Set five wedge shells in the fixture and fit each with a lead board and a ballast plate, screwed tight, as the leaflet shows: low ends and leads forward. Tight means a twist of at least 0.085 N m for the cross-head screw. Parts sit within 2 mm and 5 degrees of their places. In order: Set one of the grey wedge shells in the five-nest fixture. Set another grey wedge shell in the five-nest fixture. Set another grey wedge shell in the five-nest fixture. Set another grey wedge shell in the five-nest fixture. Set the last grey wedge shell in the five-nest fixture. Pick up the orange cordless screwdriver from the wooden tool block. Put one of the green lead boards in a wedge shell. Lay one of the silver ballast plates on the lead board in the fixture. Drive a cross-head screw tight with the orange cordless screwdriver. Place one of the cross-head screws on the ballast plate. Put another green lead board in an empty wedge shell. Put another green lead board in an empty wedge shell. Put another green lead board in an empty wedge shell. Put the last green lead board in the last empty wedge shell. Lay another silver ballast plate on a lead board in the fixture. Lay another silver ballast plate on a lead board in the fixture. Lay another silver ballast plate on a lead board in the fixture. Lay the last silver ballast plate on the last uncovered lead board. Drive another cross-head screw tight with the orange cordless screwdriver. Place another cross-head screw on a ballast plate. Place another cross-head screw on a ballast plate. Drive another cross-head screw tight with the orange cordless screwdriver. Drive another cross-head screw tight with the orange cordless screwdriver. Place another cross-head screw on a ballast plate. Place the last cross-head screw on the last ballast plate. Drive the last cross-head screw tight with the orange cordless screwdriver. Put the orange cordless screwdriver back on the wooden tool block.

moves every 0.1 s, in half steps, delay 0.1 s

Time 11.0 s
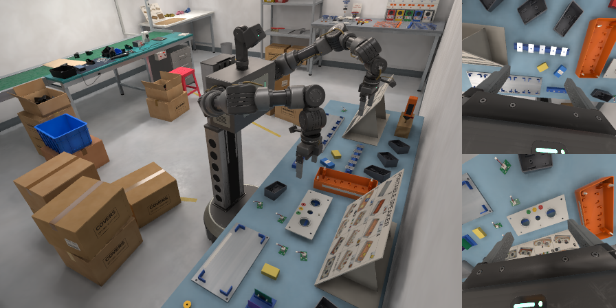C534 R567670474500600500565500576110e507595478 L654657563500600500435500424110e631586620

hold
B500500498
B500500492
B500500482
B500500473
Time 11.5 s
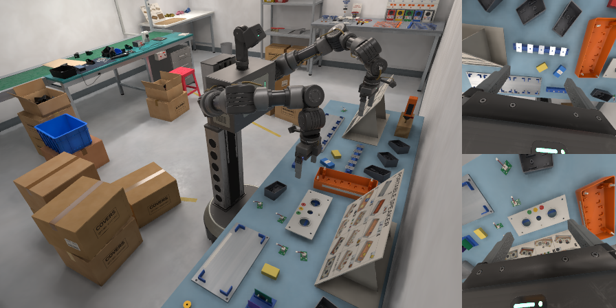C534 R566670473500600500566500575110e506595478 L654657561500600500434500425110e631586619

R496500498 B500500464
L497498495 B500500456
R496500498 B500500448
B500500441
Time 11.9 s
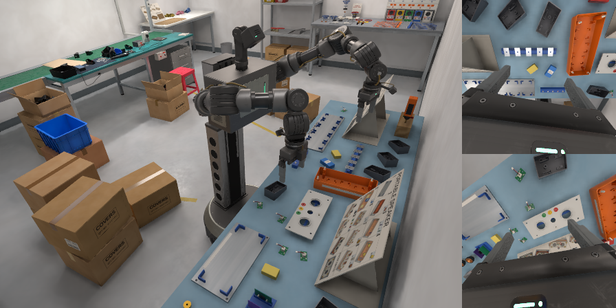C534 R549670467500600500574500568110e493595478 L646657545500600500426500433110e630586607

L497500500 B500500436
B500500430
R499500501 B500500424
B500500419
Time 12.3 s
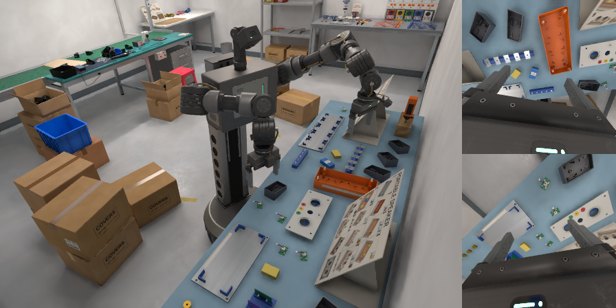C534 R520670461500600500585500552110e467595482 L630657519500600500415500448110e626586584

B500500418
R499498502 L498498499 B500500414
B500500414
R499498502 B500500412
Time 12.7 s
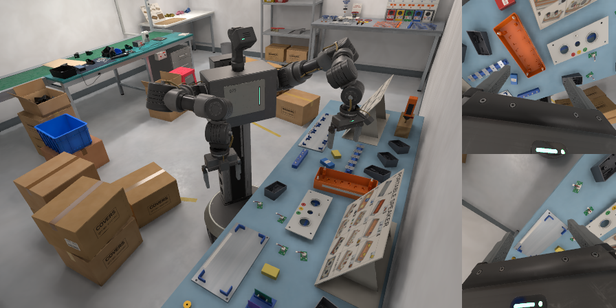C534 R481670461500600500595500531110e436595494 L602657491500600500405500470110e614586556

B500500414
B500500416
B500500418
B500500422
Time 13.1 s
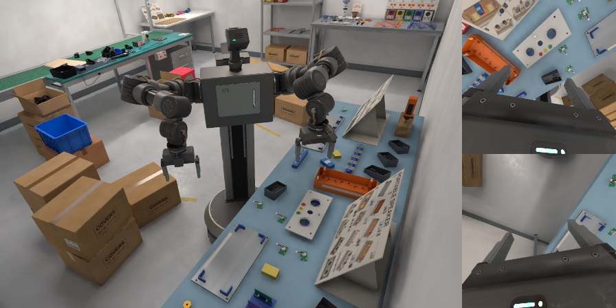C534 R443670471500600500600500506110e407595515 L568657470500600500400500494110e595586530

B500500425
L502500502 B500500430
R502500500 B500500436
B500500442
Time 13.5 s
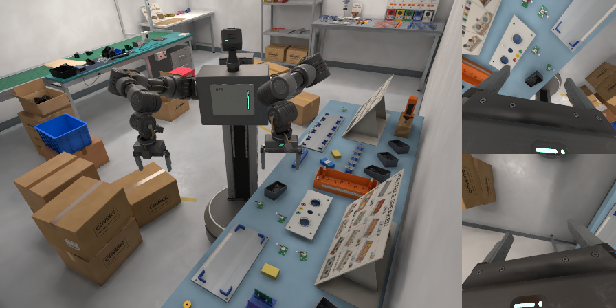C534 R414670487500600500599500485110e387595537 L535657460501600500401501515110e574586512

B500500451
L504500500 B500500458
R504498500 B500500466
L504500499 B500500475
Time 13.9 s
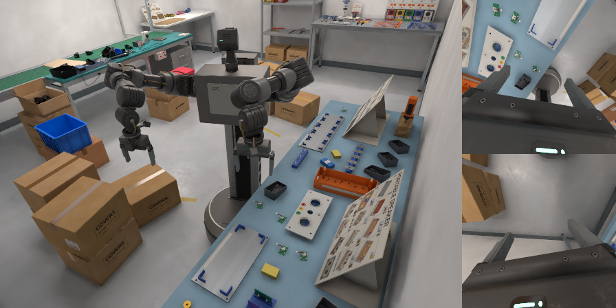C534 R397670500500600500596500472110e376595555 L513657457500600500404500529110e557586502

B500500484
R504500497 L506500499
L504500499 B505500497
B515500497
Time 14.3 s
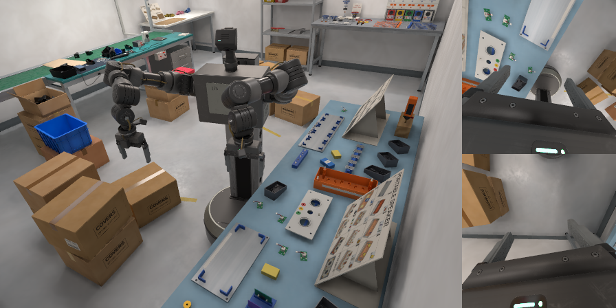C534 R392670504500600500595500468110e373595562 L507657456500600500405501532110e551586500

B527500495
B538500493
B547500491
R497502496 B556499488
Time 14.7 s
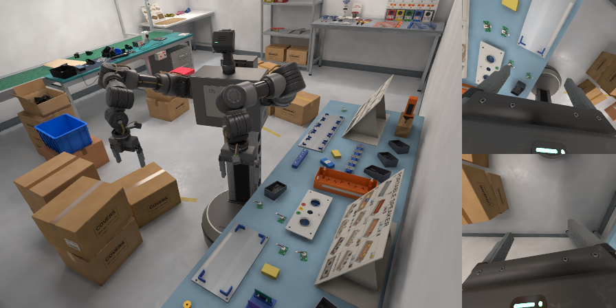C534 R387670495500600500594500466110e370595554 L501656445500600500406500534110e547586490

B561499487
B566499486
B567499487
L500502498 B567499487
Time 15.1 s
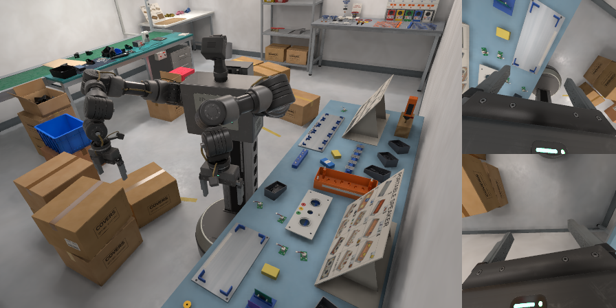C534 R373670475500600500593500463110e359595536 L486657421500600500407500538110e534586465

B565499488
B559499488
B552499489
B543500492
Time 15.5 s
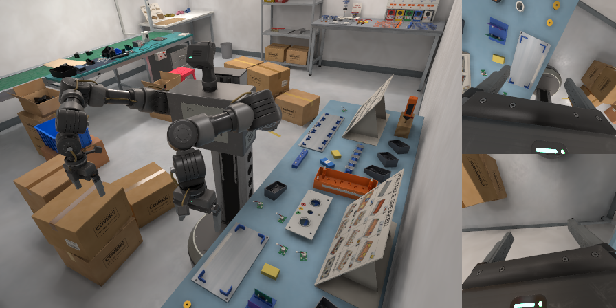C534 R359670455500600500591500459110e347595516 L469657397500600500409500541110e519586439

B532500495
B521500496
B510500497
hold
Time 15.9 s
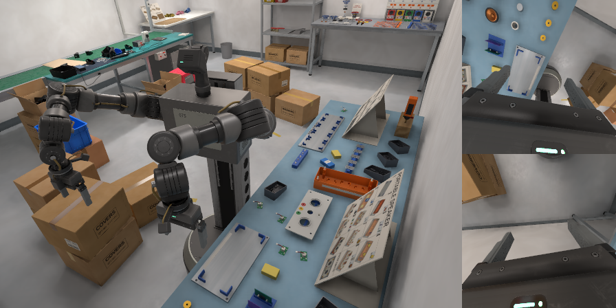C534 R352670446500600500591500458110e340595506 L462657386500600500409500542110e511586425

hold
hold
hold
hold
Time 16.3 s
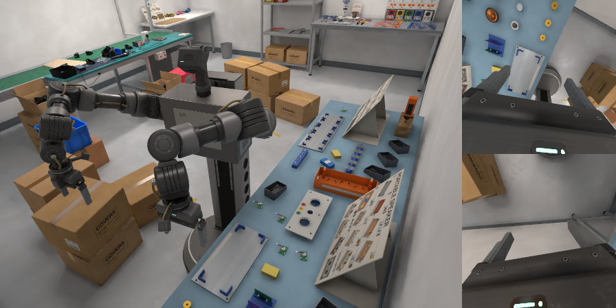C534 R353670446500600500591500458110e340595505 L462657387500600500409500542110e510586424

L519510492500502500463e518498499
L542518487500504500500e537494497
L573532478500508500500e560492497
L591544471500510500500e573502493
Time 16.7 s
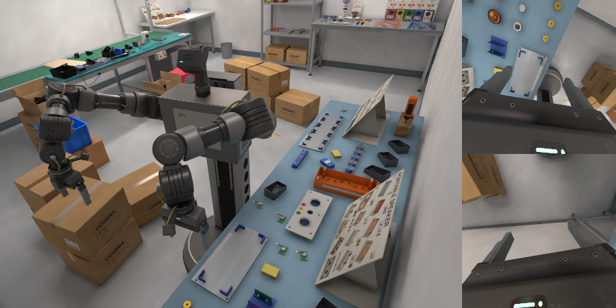C534 R352670446500600500591500458110e340595505 L466659385501600500410501544096e513585424

L602550465500512500500e582514488
L604552465500512500500e581524486
L604552465500512500500
L605552467500512500500
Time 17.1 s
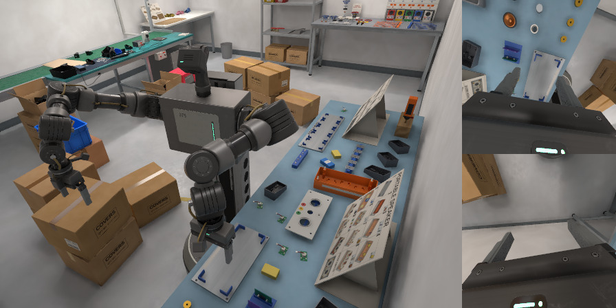C534 R353670446500600500591500458110e340595505 L486669378500600500414500551073e528587422

L605550467500512500500
L606550464500512500500
L604550465500512500500
L604552465500512500500e558546493
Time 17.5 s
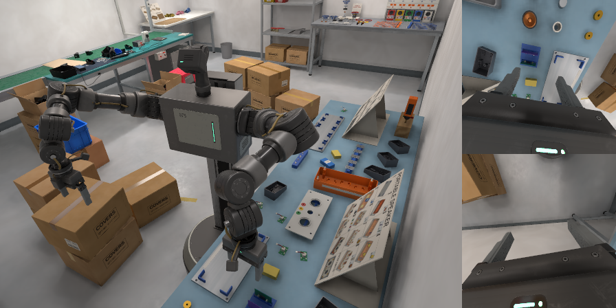C534 R353670446500600500591500458110e340595505 L506678371500600500418500558073e541594420

L604552465500512500500e555548494
L604552465500512500500e549548496
L606550464498514499500e544550495
L604550465498512499500e536552494
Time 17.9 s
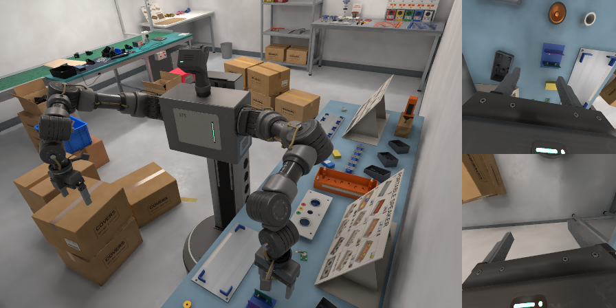C534 R353670446500600500591500458110e340595505 L526689365500600501424499564073e551602419

L606552464500512500500e527558492
L604554465500512500500e516556491
L591560469500510500500e510558491
L572564476498508499500e503560489
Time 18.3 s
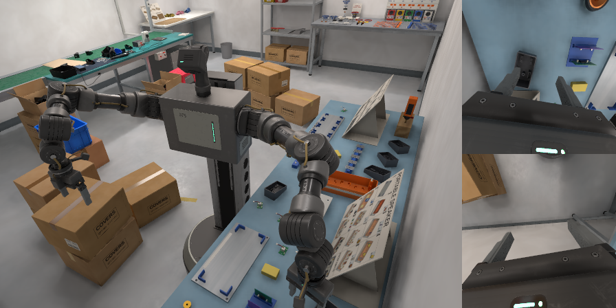C534 R353670446500600500591500458110e340595505 L546699358499600501429499571073e557613417

L544562485
L519552494
L504530499
L500512500500502500500
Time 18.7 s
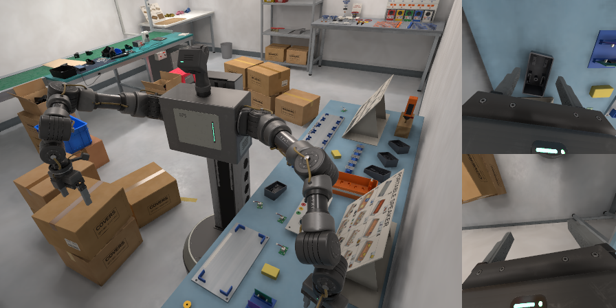C534 R353670446500600500591500458110e340595505 L554710355500600500431500573073e557623416

hold
L498500501500500500500
hold
hold
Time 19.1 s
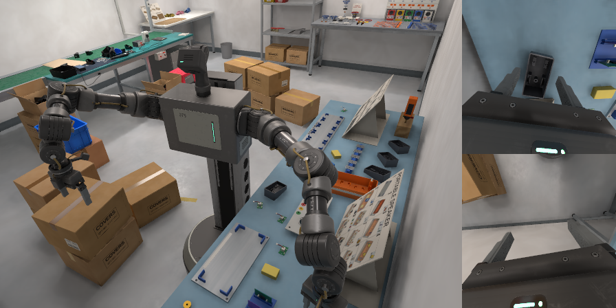C534 R353670446500600500591500458110e340595505 L554711355500600500432500573073e557624415

hold
L500516500
L498532499500502500500
L499546498e494540493
L499548498
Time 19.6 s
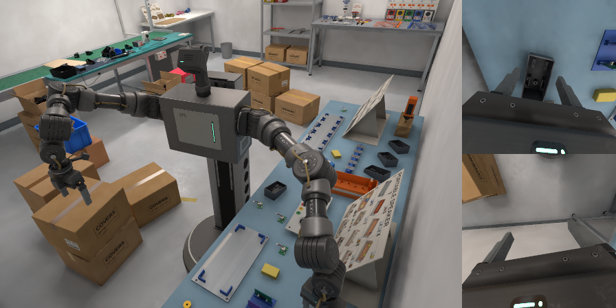C534 R353670446500600500591500458110e340595505 L554715355500600500432500573073e557626415

L500544500
L500534500
L498520501
L501512502
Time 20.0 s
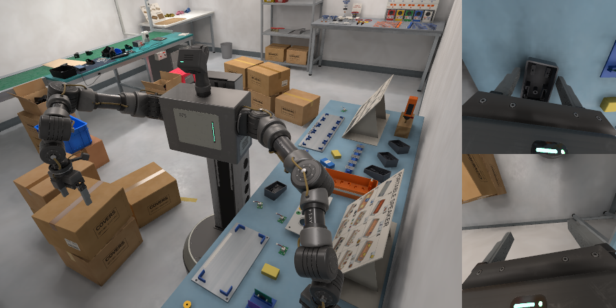C534 R353670446500600500591500458110e340595505 L554722355500600500432500574073e555633414

L500504500
hold
hold
L500498500500500500473
hold
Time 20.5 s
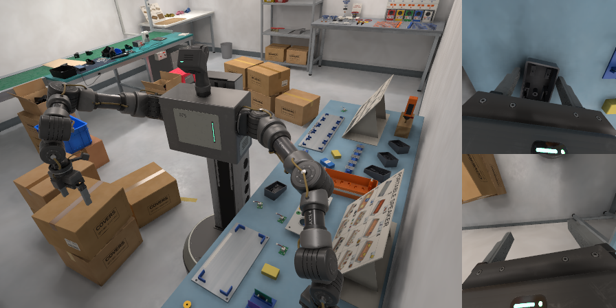C534 R353670446500600500591500458110e340595505 L554724355500600500432500573073e555634414

hold
L500500500
hold
hold
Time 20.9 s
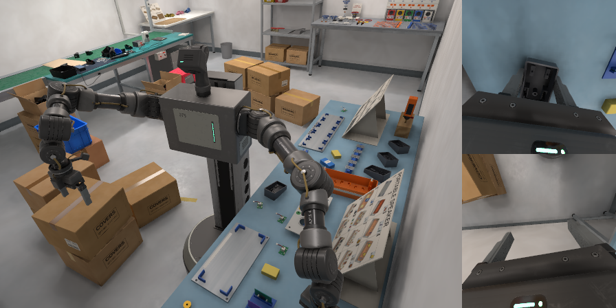C534 R353670446500600500591500458110e340595505 L554723355500600500432500573057e555634414

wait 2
L500480500
L500456500
L498424501
L493408506500504500500
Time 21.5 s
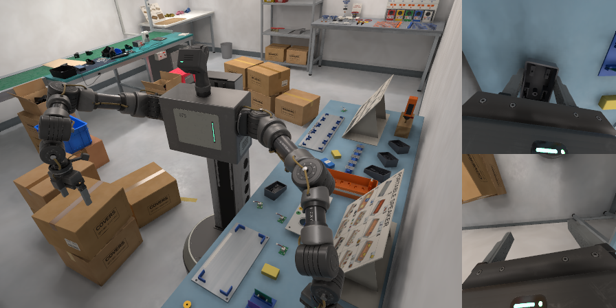C534 R353670446500600500591500458110e340595505 L554718355500600500432500573057e556632414

L470410517500520500500
L445428533501538498500
L420460547501554498500
L407484553502562499500e514468512
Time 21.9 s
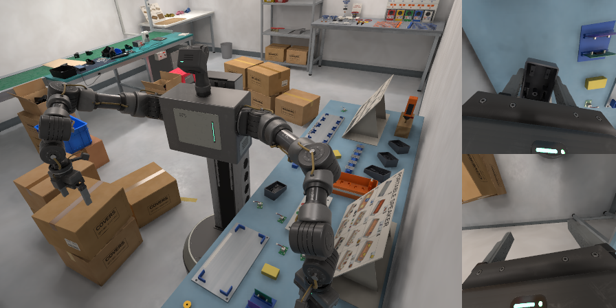C534 R353670446500600500591500458110e340595505 L547703359501600500445501584057e559621417

L400498557501566502500e504476505
L398502556501568502500
L398502558501568502500
L398502558502570499500
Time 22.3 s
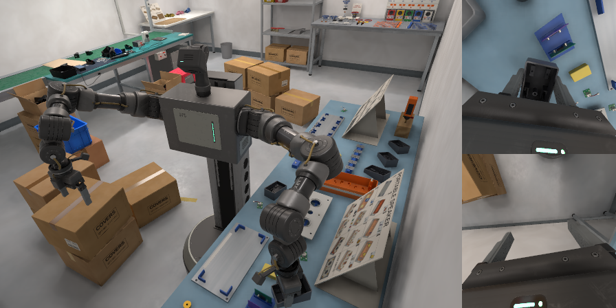C534 R353670446500600500591500458110e340595505 L528702369501600499486501599057e561615418

L398500558502568499500
L396500558500568500500e455484488
L400500557501566502500e451482490
L398498558501568502500
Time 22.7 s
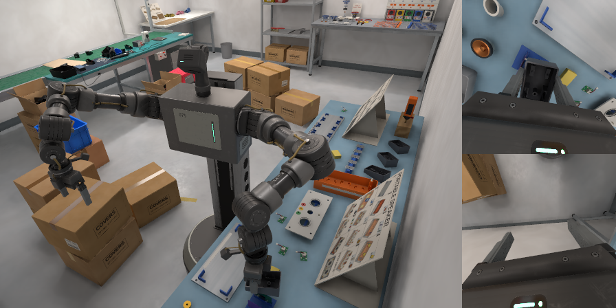C534 R353670446500600500591500458110e340595505 L509702380501600499531500595057e555613417

L400498557502568501500
L398500558502570499500
L398500556500570500500
L401500554500566500500e423484494
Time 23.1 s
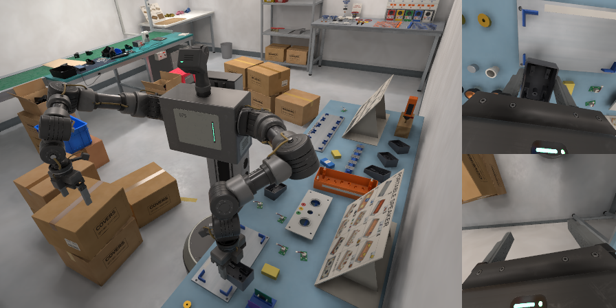C534 R353670446500600500591500458110e340595505 L489702391501600500570499571057e543610414

L403500554501564502500
L409500552500560500500
L428498540500548500500
L450500529500534500500
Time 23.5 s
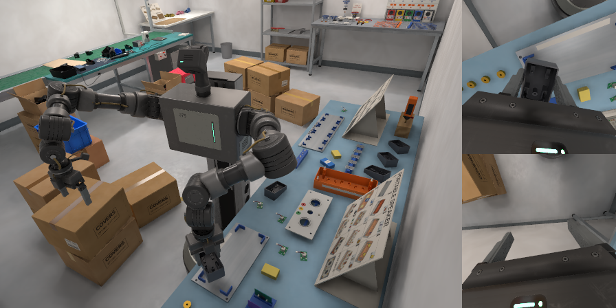C534 R353670446500600500591500458110e340595505 L471702401501600499593499536057e527608413

L475500516501518502500
L492500507
hold
hold
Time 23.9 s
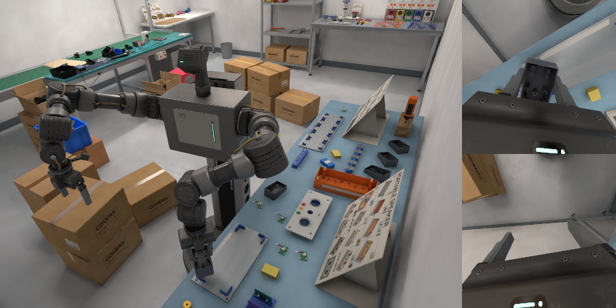C534 R353670446500600500591500458110e340595505 L466702404500600500597500525057e522608414

hold
B498500501
B493500503
B486500506
